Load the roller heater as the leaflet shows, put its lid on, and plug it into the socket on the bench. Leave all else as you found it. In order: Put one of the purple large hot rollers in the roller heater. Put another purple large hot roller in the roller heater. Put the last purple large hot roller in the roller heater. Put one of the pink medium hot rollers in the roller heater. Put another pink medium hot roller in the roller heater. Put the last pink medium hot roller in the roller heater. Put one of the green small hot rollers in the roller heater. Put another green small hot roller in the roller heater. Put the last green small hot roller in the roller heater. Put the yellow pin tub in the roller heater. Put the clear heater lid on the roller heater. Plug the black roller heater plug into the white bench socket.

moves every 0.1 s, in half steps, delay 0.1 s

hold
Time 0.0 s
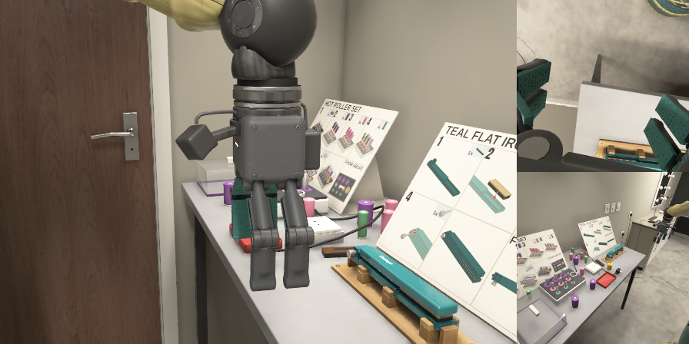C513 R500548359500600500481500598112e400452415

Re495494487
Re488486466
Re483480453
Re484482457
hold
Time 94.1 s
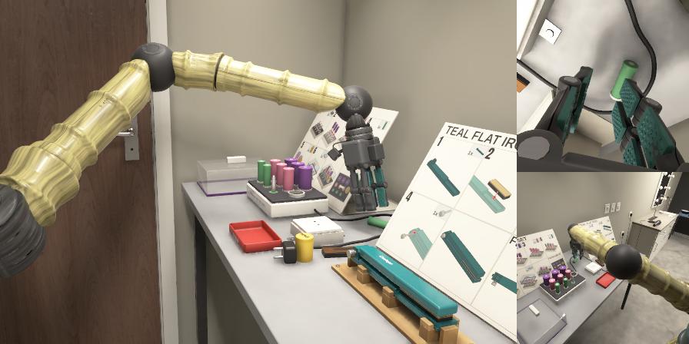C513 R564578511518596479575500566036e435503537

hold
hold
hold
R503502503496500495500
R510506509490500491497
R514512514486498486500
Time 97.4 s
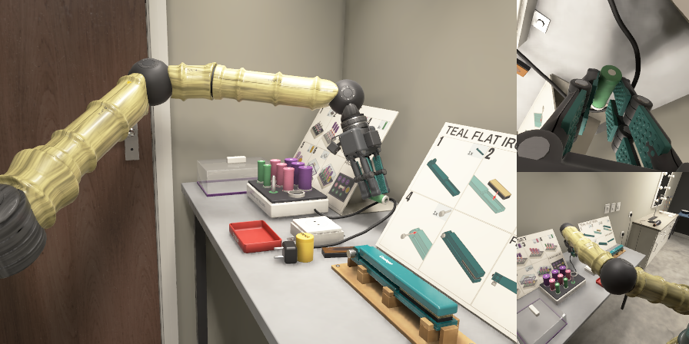C513 R565571517525591467579500561020e431513544

R458458518524524516500
R455460517526524515500
R456462518526524515500
R456462518528522514500e495456472
R456462518528522514500
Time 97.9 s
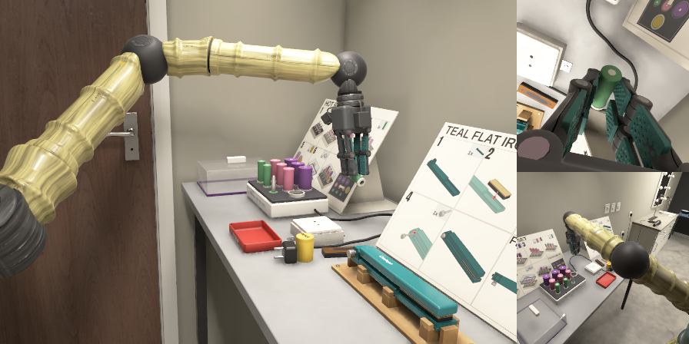C513 R554560521507599485590500543020e430499536

R456466518527522513500
R458468518528524510500
R458472518529524507500
R458474518529522507500
R456478518529522507500e468466481
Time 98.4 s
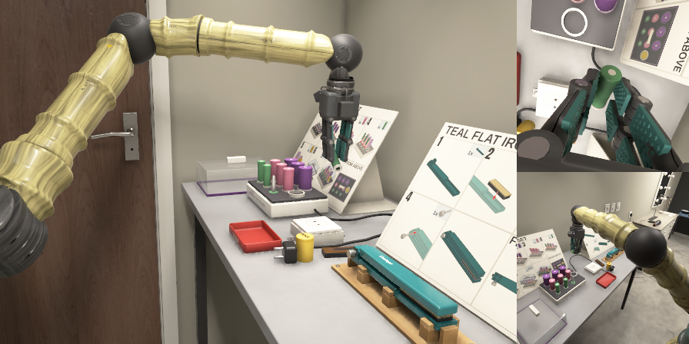C513 R543552526498599511597500522020e425487529

R458484519528524506500
R458488519528524504500
R459490517529522501500
R459494517530522500500
R458498518529522501500e452476489
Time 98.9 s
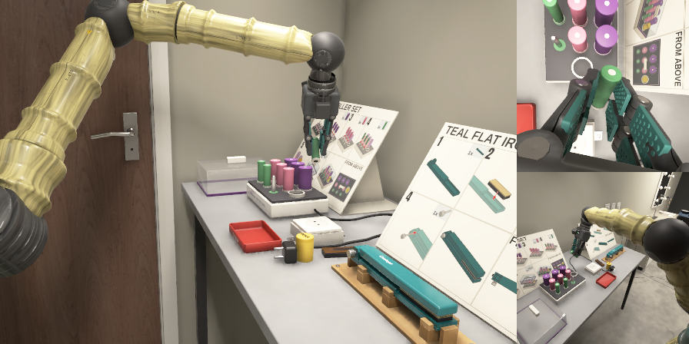C513 R532549531500593538600500501020e415478524

R458502519528522499500e448482495
R460508519529522497500
R459510517528522495500
R459512517527522493500
R460514519527522493500e444494500
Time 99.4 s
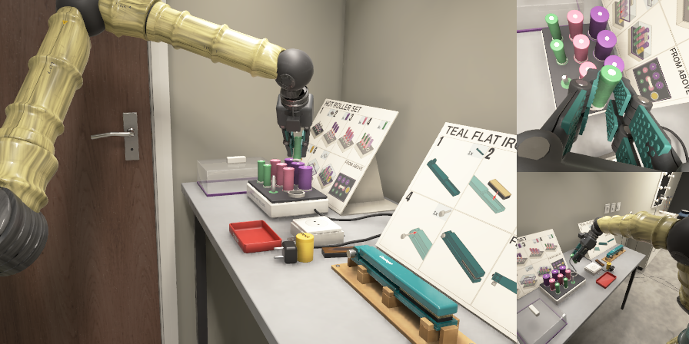C513 R521551536512579560598500480020e401472521

R460516519527522493500e442500502
R459516517527522491500e441500503
R459514517526524489500e440504506
R461516516526524489500e437510511
R463520515523522488500e443518515
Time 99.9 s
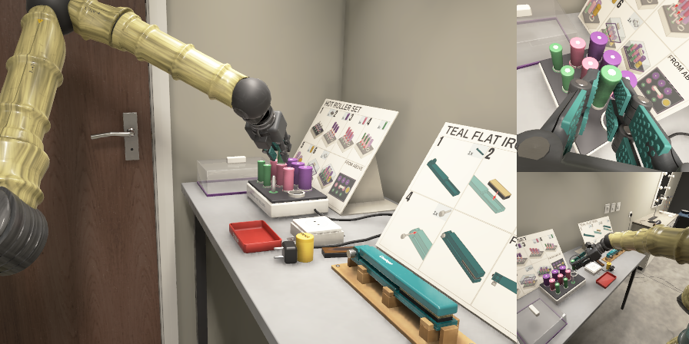C513 R510555541533560573591500459020e385472521

R473526509516514491500e465520519
R486528504507506497500
R496520502502502499500
hold
hold
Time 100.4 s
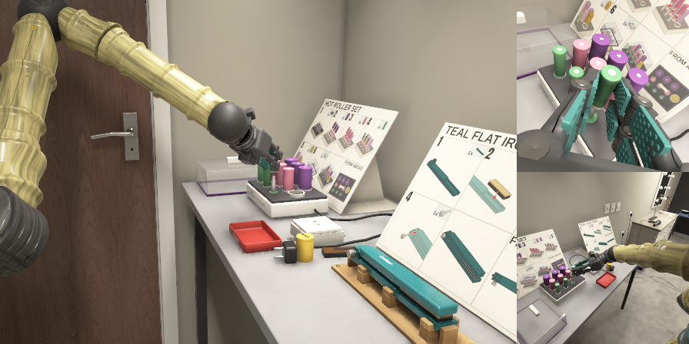C513 R506561543543551575587500451020e377476525

hold
R499506503502500499500
R500512504
R499516503
R500518500
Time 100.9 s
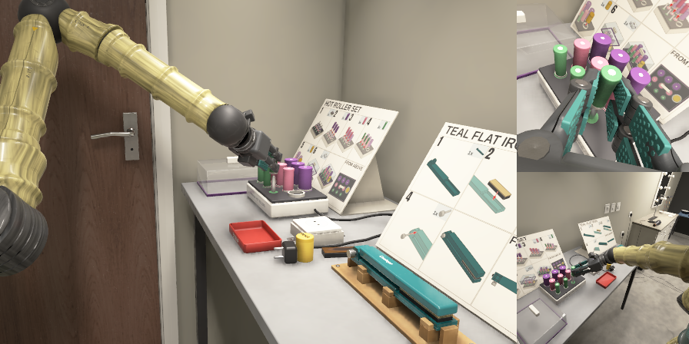C513 R505562543543550575587500450020e378476526

R500522500e512512512
R498530501e513516516
R498536501e516518517
R500536500e518516516
R500532500e517514515
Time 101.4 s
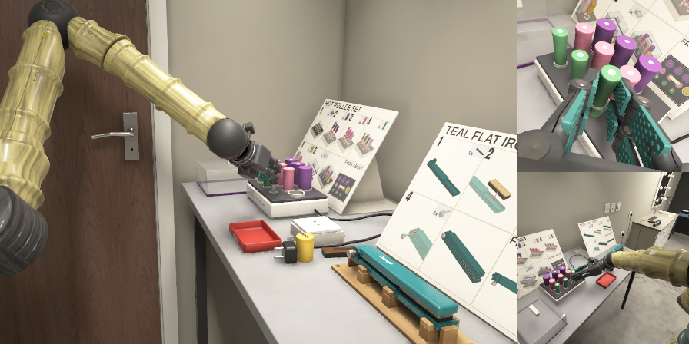C513 R505571543543550575587500450020e381480529

R498528501e514514514
R498516501
hold
hold
R499500498500500500510
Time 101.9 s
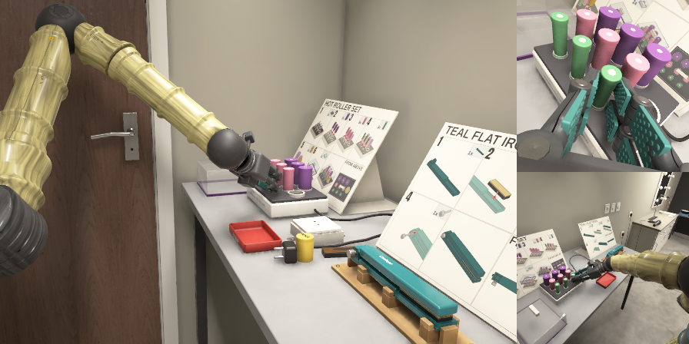C513 R505575544543550575587500451020e384482532

R499500498500500500508
R500500500
hold
hold
hold
R493490488
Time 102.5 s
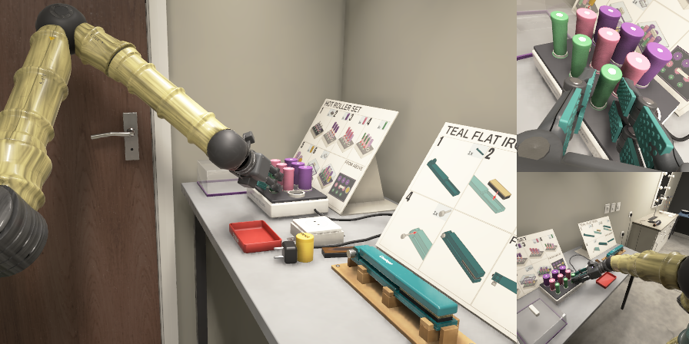C513 R505575544543550575587500451029e384482532

R486478476
R479464459498496501500e488470470
R479462448496490502503e500464463
R490474450493478505500e534462462
R504492457492470506504e568468465
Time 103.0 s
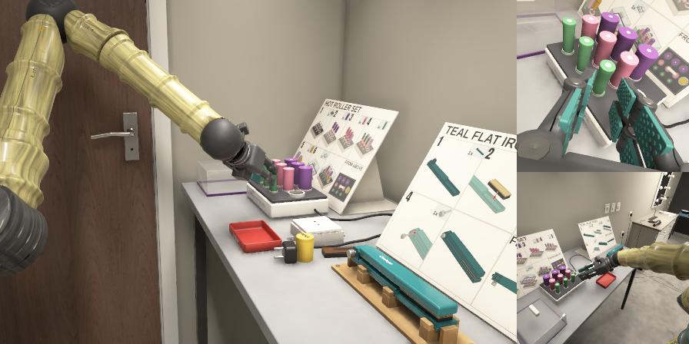C513 R501568534539551577589500455031e382476526

R512502462489466505500e581476471
R511504465489464505500e580482473
R509500464488464503500e574486474
R511502463488464503504e570490475
R512502462488466503500e567494479
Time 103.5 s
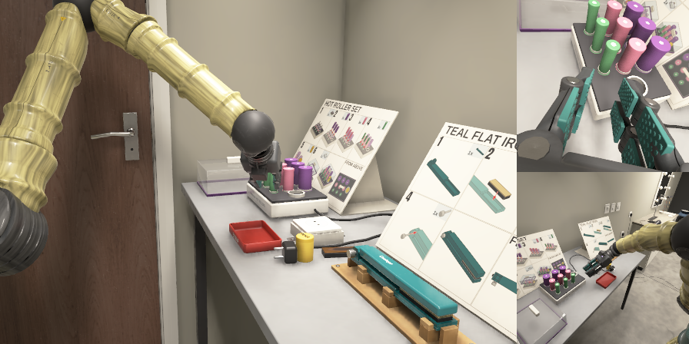C513 R504568524512560579599500485035e401470518

R512502462487466501500e561498481
R512502462487466499500e558500483
R511502463488464498503e552502485
R509502464488464498500e548504486
R511502463488466498500e545506488
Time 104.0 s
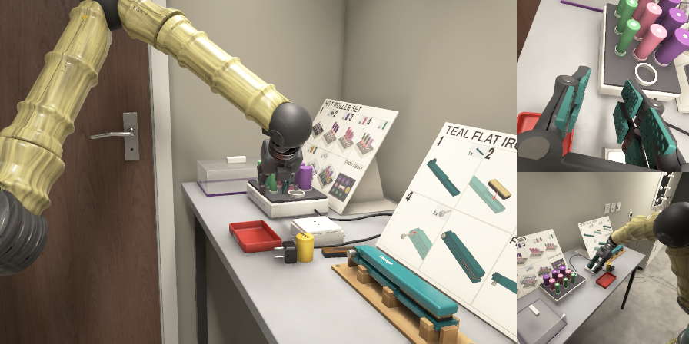C513 R507569514487569571598500518040e416469513

R511500463488466498500e541506489
R511502463488466496504e537508491
R511502463490466496500e534506492
R511500463490466496500e532506493
R512502462491466493500e526506494
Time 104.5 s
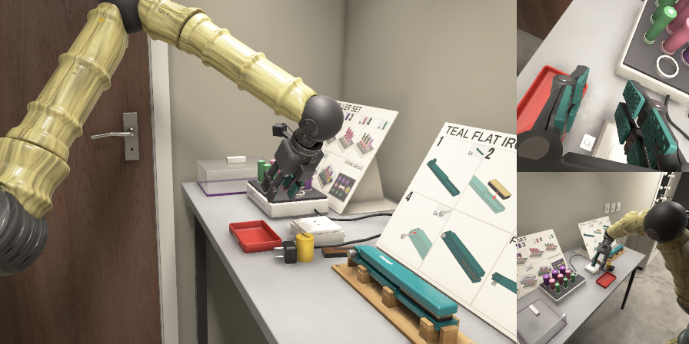C513 R510569503469576557588500548044e427471510

R511502463491466493504e524508494
R511502463491466493500
R511500463490466491500
R511500463492466490500
R512500462492466490503e513504499
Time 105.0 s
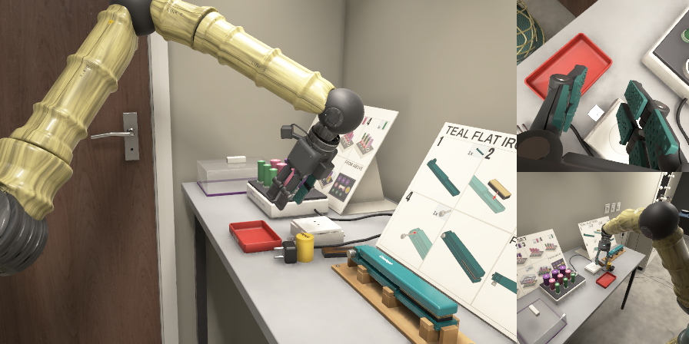C513 R514570493459583538568500573048e433472508

R512502460492466490500e511506500
R512502462492466490500e506502498
R511502463494466490500e505498496
R511500463495464489504e502496495
R512500462495464487500
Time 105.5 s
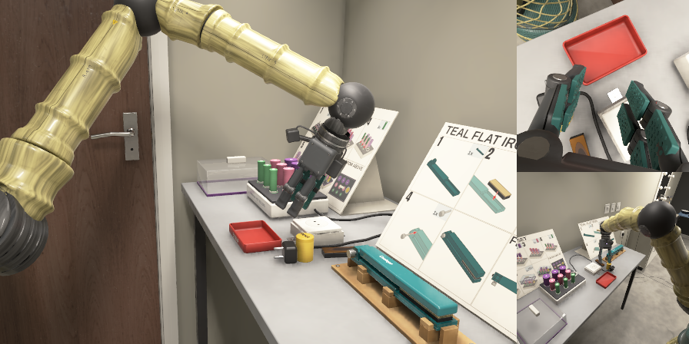C513 R517570483458589519541500591053e436472507

R512502462495466487500
R511500463495466489500
R511502463497466488503
R513506464499466487500
R511510465499470487500e499494492
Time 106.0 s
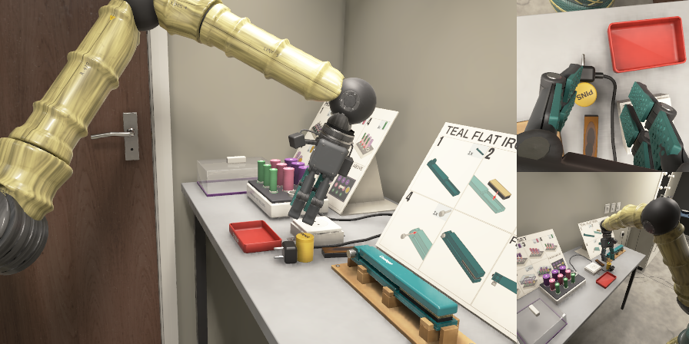C513 R521571473464593504509499600058e436470503

R508520477499480492500
R502528490498490496500
R501520497
hold
hold
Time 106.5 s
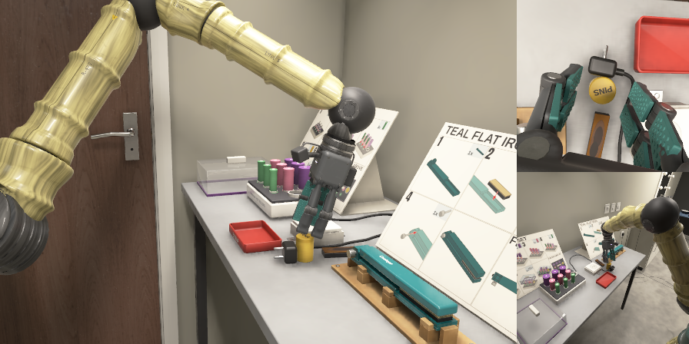C513 R523576468468595499496500600058e437470502

hold
R498508501
R498518501
R498528501
R498534501
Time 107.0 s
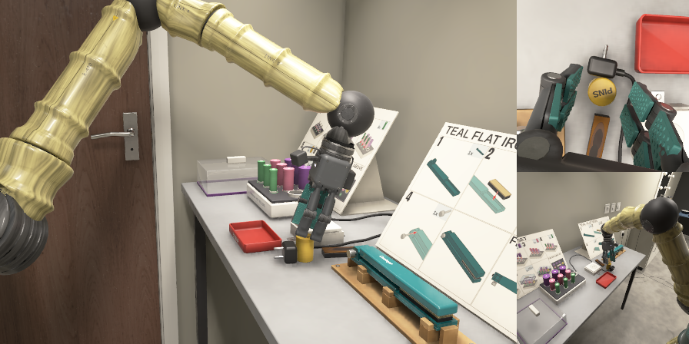C513 R522578468468595499496500600058e438470502

R498530501
R497520499499500498500
R497510499
hold
hold
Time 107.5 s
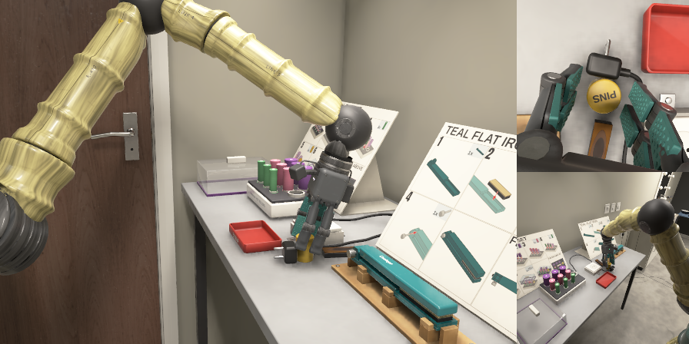C513 R522585469469595499496500600058e440472503

R500498500500500500460
R500498500500500500460
R497500499500500500460
R497500499500500500463
hold
hold
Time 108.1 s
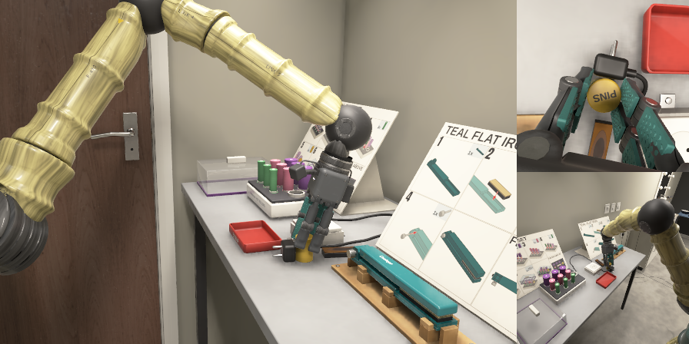C513 R522585468469595499496500600034e440472503

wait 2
R500484500e493500505
R499464503e484494504
R498434505500502500500e473484498
R498414512500508500500e466480497
R499420533500518500500e466490508
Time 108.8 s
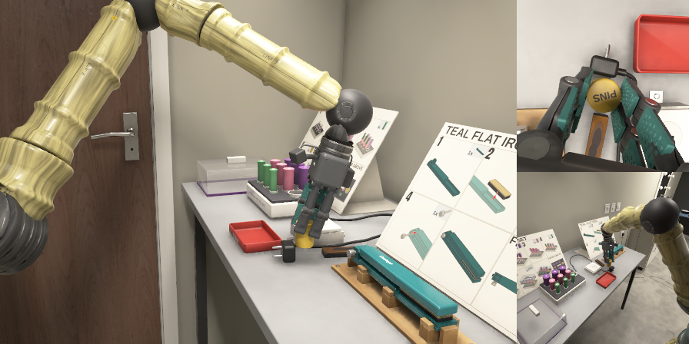C513 R522575469469595499497500600034e437470503

R499442555500528500500e472502520
R502464568501534502500e478512531
R501478569501536502500
R501484569500538500500
R501486569502538499500
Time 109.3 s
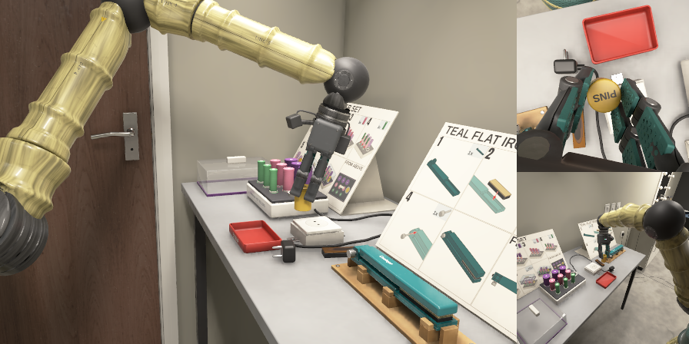C513 R522562485470595507525501597034e429471509

R499486570502536499500e482520534
R500486567502536499500e480522536
R501486569500536500500e479520533
R501486569501536502500e478518531
R500486567503536501500e476520532
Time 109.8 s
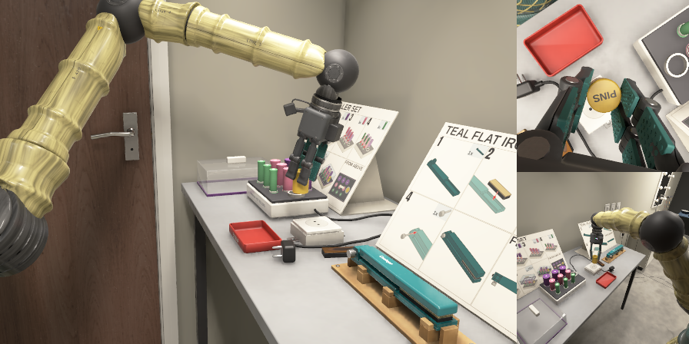C513 R522559504475595517556501583034e423476518

R500486567502538499500
R500484567500536500500
R500484567500536500500e473520529
R500484567502536499500e472522531
R501488569502536499500e472524531
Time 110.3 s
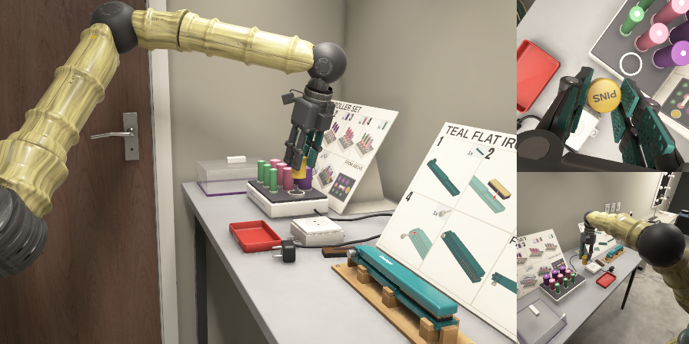C513 R523555522482595524581501558034e416482527

R500496567502536499500e474526530
R500510563500534500500
R500534548500526500500
R500556530500518500500e492532527
R499556513e498528522
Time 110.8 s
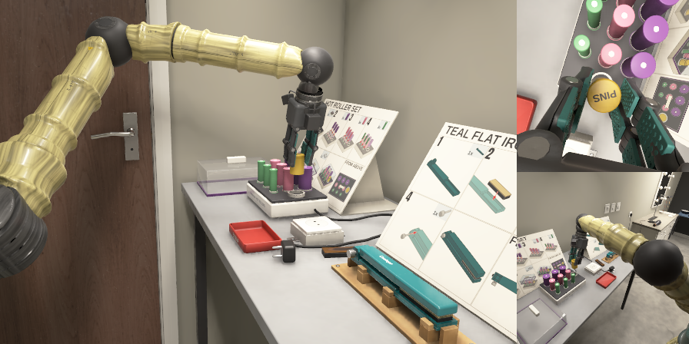C513 R523559538489595529594501533034e410489535

R498542505e501518513
R498520501e502506506
R499504498e501502502
hold
hold
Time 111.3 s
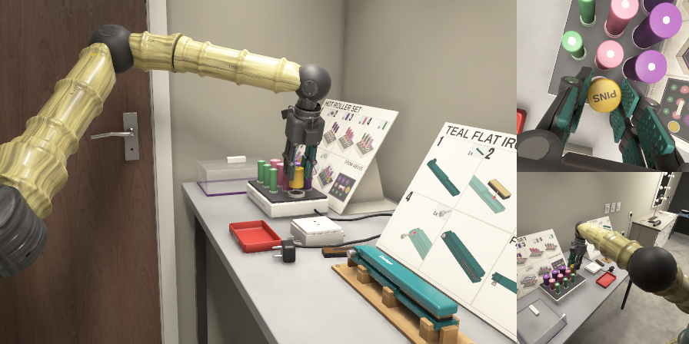C513 R523567539490595529595500531034e410493538

R499504498
R498510496
R498516496
R499516498
R500518500
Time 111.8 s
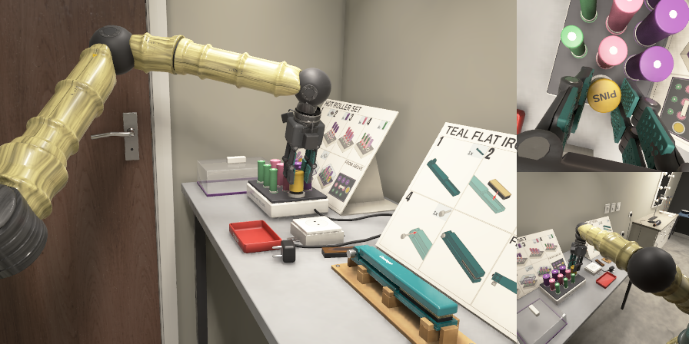C513 R523569539490595529595501531034e411494538

R498518501
hold
R497502499
hold
hold
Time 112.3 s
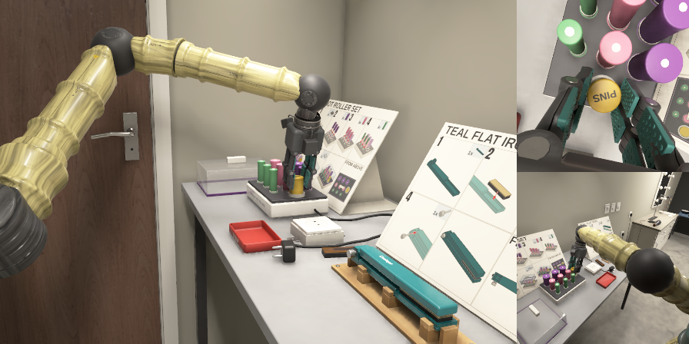C513 R523572539490595529595500531034e411495539

R500500500500500500510
R500500500500500500509
hold
hold
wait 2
R498484501e496502502
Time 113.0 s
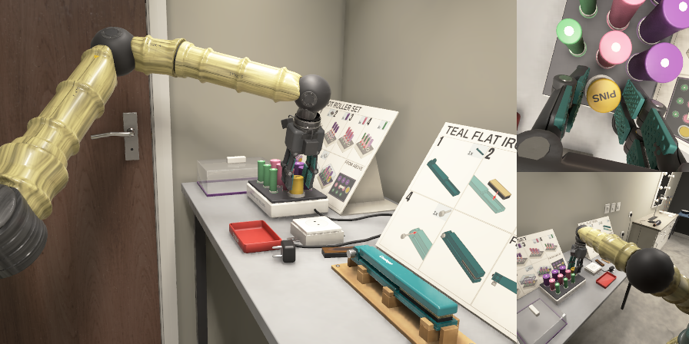C513 R523573539490595529595500531043e411494539

R498464501e492494497
R492440508497494499500e487482490
R486424519497486499500e481476486
R477440533497478497500e477484492
R472468546495470498500e475496502
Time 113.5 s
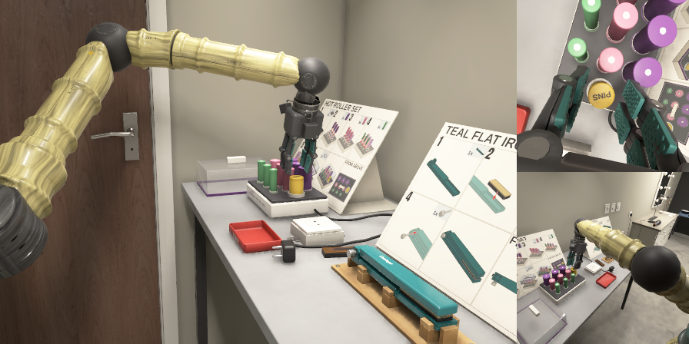C513 R522563540490596528594500534043e408491537

R468486552493466499500e474502506
R466488553495464498500e474502506
R467486551496464495500e474504506
R467488551496464495500
R468492552494466496500
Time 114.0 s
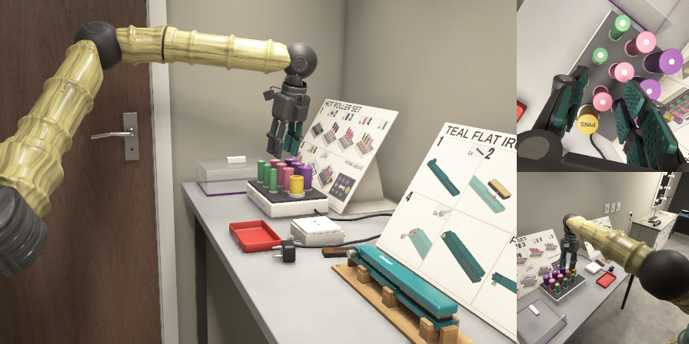C513 R513555554485597518578500562043e401491538

R467494551496466495500
R465496551496466495500e472508510
R467496551496466495500e474512511
R468502552498464494500e474510511
R469504552498464494500
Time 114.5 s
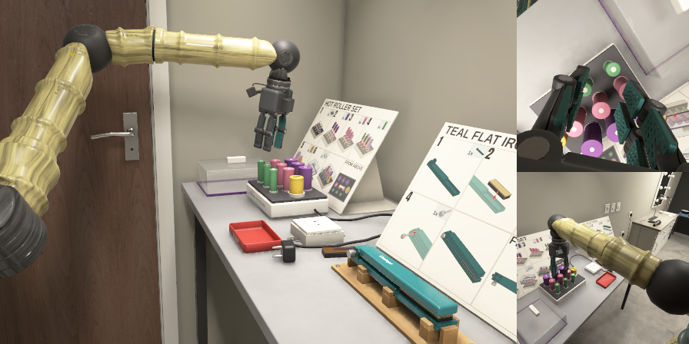C513 R504554568485599509554501584043e394493541

R467504551497466493500
R467508551499466492500
R468510552500466494500
R469512552500466494500e476516510
R468514552500464494500e472518512
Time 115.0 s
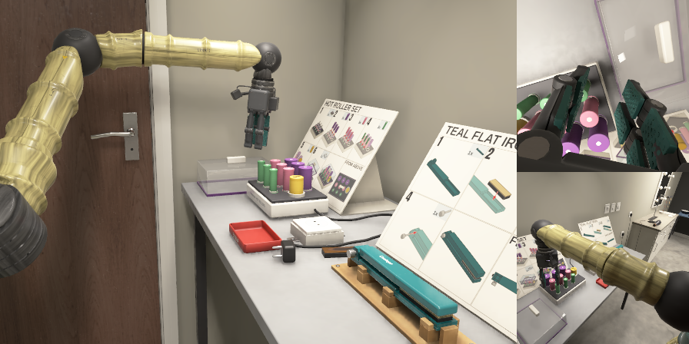C513 R495556582489599502523500597043e387495542

R466516553500464494500e473516509
R467516551500466494500
R469518550501466493500
R469518552501466493500
R470516547501468493500
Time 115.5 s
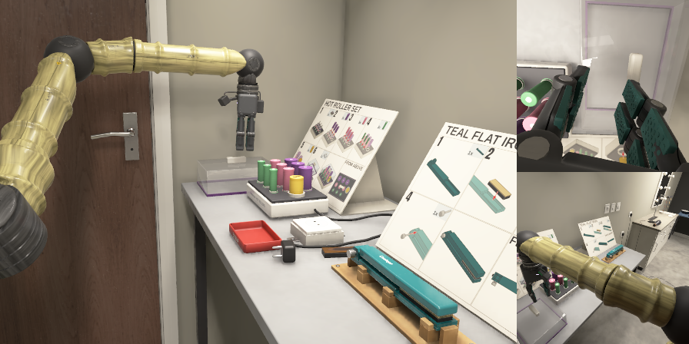C513 R486561596495600499490500600043e380500545

R475512539502474495500e481512506
R483508527503482497500
R494504511
hold
R499500498500500500500
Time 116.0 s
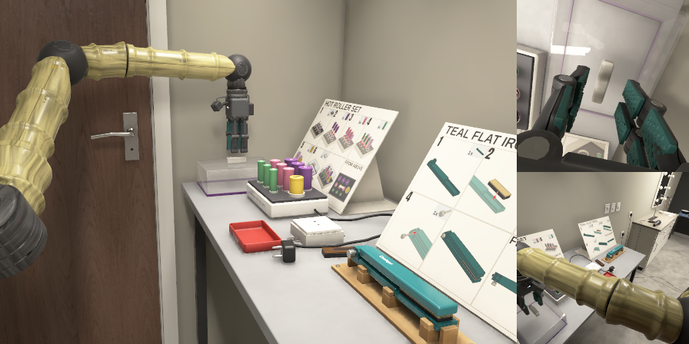C513 R481564605500600500470500595043e376502546

R498500501
hold
R499506498
R497516497
R497528497
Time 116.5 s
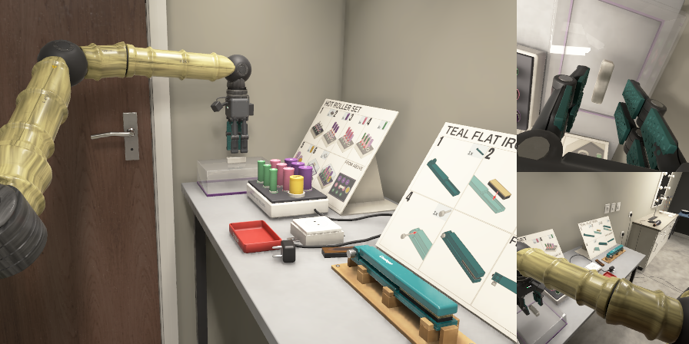C513 R481564605500600500470500595043e376502546

R497532499
R497528499
R497520499
hold
R500502500
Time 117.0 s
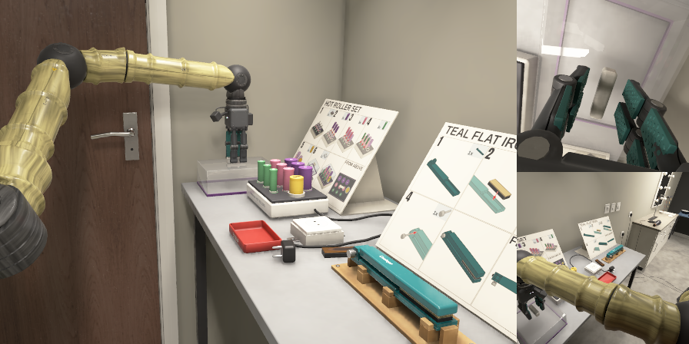C513 R480572604499600500470500595043e375504547

R500500500500500500460
R500498500500500500460e497506503
R500498500500500500460
R498500501500500500475
hold
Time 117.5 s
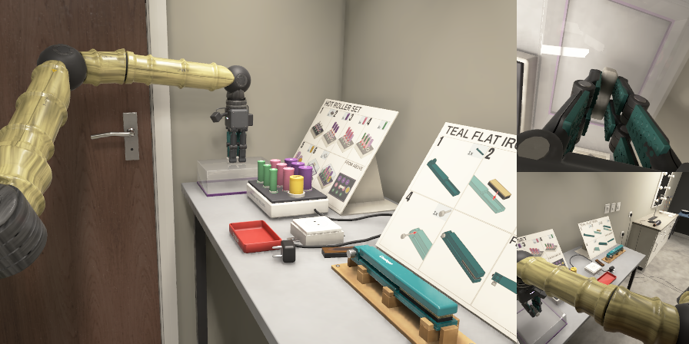C513 R481572604499600500470500595015e375504547

hold
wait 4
R500484500
R500462500
R499426498e505476485
R502398495500502500500e508470482
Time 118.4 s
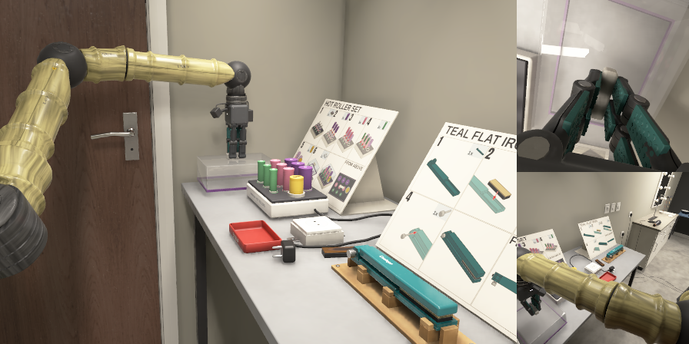C513 R480567604499600500470500595016e375503547

R507388486500510500500e513464479
R517394478500520500500e519464479
R524404468500530500500e524470479
R528414462500536500500e525474483
R530418462500538500500e525476483
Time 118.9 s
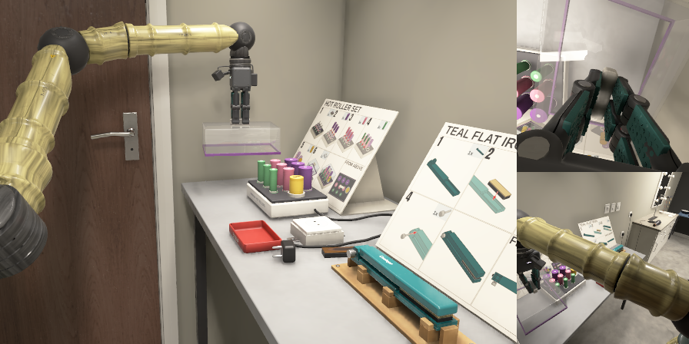C513 R484539599500600500487500599016e379494541

R529420460500538500500e528478484
R529426460500536500500e528472480
R530430462500536500500e532458467
R529442460500538500500e532464472
R529454460500538500500
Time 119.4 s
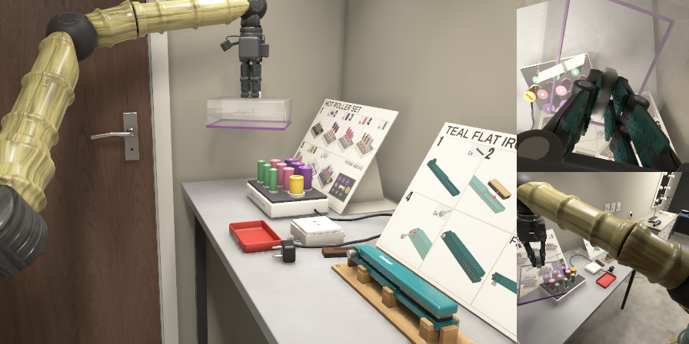C513 R493519589500600500523500597016e387486536

R528468462500536500500
R528478462500536500500
R529490460500538500500
R530502462500538500500e513508505
R530516462500538500500e509514511
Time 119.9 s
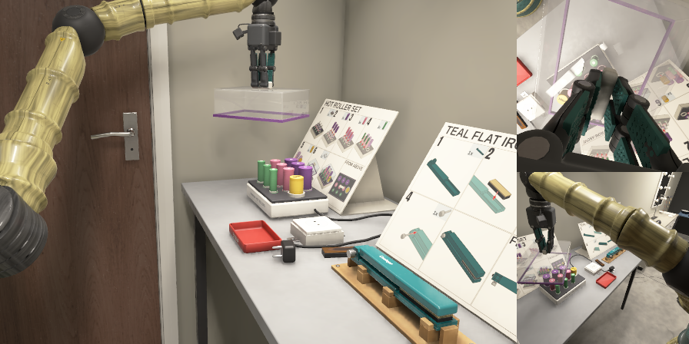C513 R501513578499600500556500583016e393483533

R528528462500538500500
R527538461497536499500
R529546460497536499500
R530552462500538500500
R528556462500538500500e511528521
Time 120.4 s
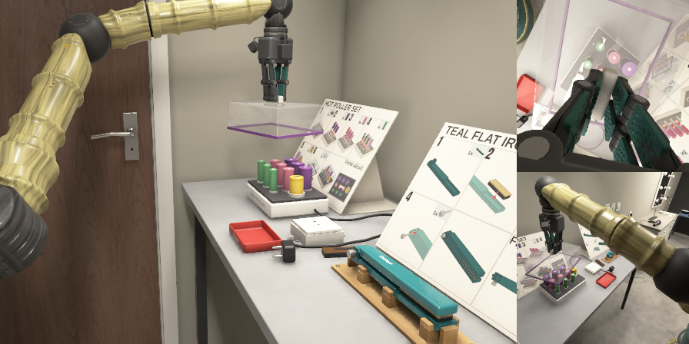C513 R509523568500600500581500558016e395487536

R526562463500536500500e510534524
R526568468500532500500e509532522
R518572475498524501500e507530521
R512570482497516499500e502528521
R503564492e497526519
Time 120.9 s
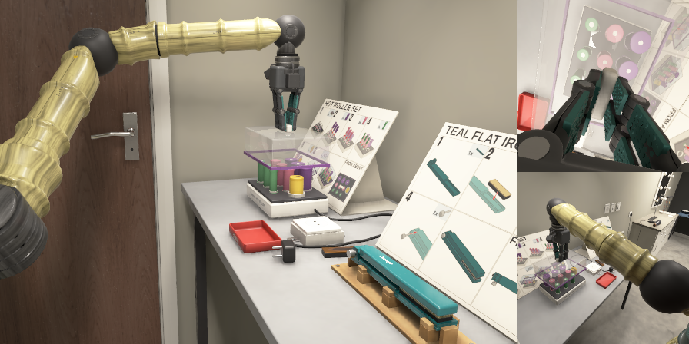C513 R516542559499600500595501532016e398495541

R499554498500502500500e495522515
R499544498e496518512
R499534498
R498518501
R498504501
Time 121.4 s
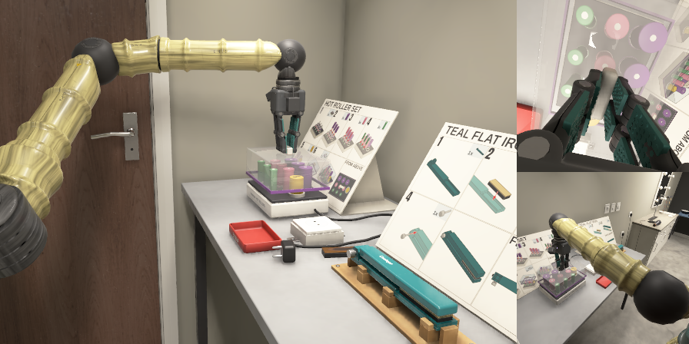C513 R516555558499600500595501530016e397500545

hold
hold
R500506500
R499514498
R497520499499500498500
R498520501
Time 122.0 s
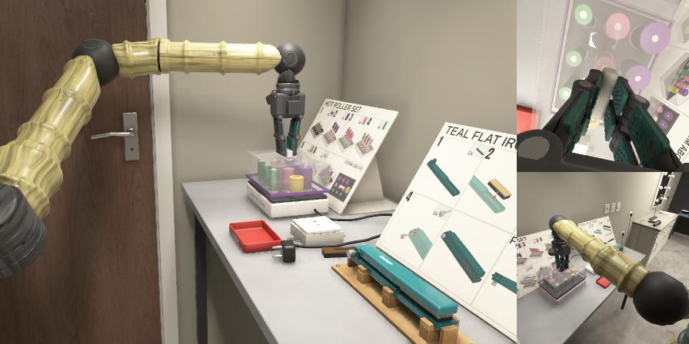C513 R516557558499600500595501530016e397501546

R498518501
R500516500
R499508498
hold
hold
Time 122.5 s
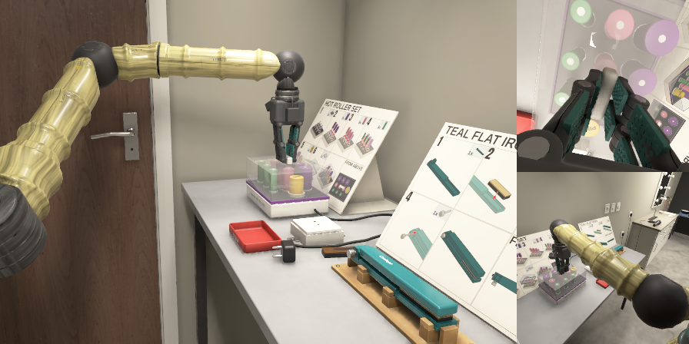C513 R516561558500600500595500530016e396502547

R500508500500500500514
hold
R500504500
hold
hold
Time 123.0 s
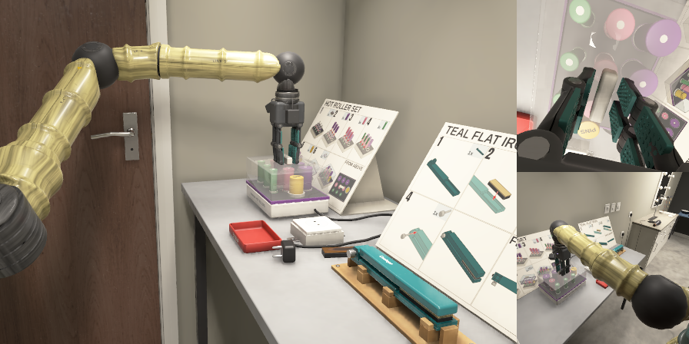C513 R516562558500600500595500530030e396503547

hold
R498484501e500500500
R498464496e500492494
R499444483504494500500e505470481
R503438466508486503503e511452469
R505460448513478505500e517446463
